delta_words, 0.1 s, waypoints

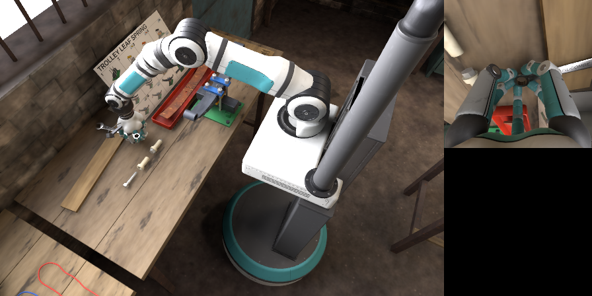R -359 1051 718, 5 100 -2, 4 2 100, 22, tips 0 -16 146, 23 -9 146, 14 21 146, -10 13 145, -12 -4 145. Base. Camera 1923, 0 85 53, 100 0 0

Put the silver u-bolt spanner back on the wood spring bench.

R right 0 tipaway 0 close 17t500511494i483509491m490483490r511489491l514505491 B499500500
